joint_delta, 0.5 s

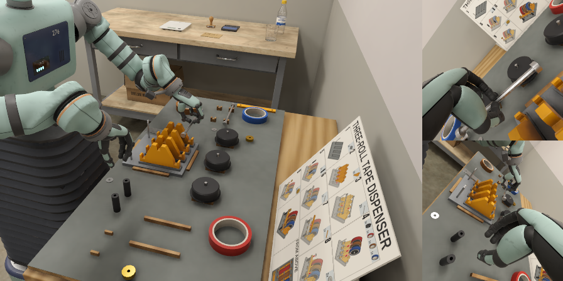R joints 51 84 -42 115 128 -68 -16, 435 -248 170, 0 -1 -100, 31 95 -1, 22, tips 12 22 105, 20 56 105, 5 56 105. L joints 44 20 -34 112 44 -118 88, 521 70 109, 14 0 -99, -99 0 -14, 0, tips 14 -30 90, 16 -46 92, 5 -37 53. Torso joints 237. Base. Camera 775 -786 621, -18 82 -54, 97 25 5

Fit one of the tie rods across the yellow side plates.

R501499500501499500501499t500499500i500500500m500500500 L524427414408415545546500t500496498i501504498m500500500 B500500500
